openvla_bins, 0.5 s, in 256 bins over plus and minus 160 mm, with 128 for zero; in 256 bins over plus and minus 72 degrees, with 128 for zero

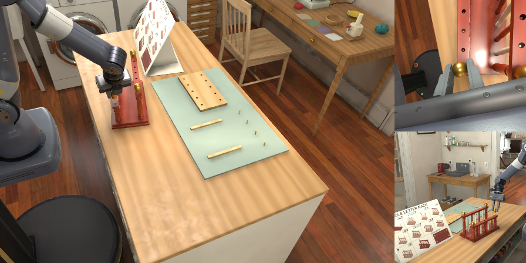R -309 -140 1151, -25 34 91, 88 -30 36, 25. Base. Camera 891, 4 -70 -71

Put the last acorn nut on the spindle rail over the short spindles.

128 132 131 128 128 128 0 128 128 128
